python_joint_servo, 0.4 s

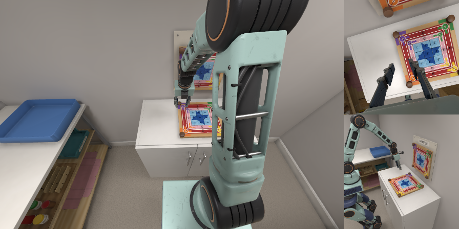R joints -10 24 -2 113 -2 31 10, 527 64 960, 21 0 -98, 0 -100 0, 50. Torso joints 378. Base. Camera -4 133 1509, 63 -1 -77, -2 -100 0
arm.servo_j([-0.166, 0.424, -0.027, 1.968, -0.035, 0.539, 0.166])
arm.gripper.move(0.050)
torso.move(0.378)
base.move(0.000, 0.000, 0.000)

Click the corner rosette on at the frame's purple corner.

arm.servo_j([-0.181, 0.333, -0.030, 2.059, -0.041, 0.549, 0.182])
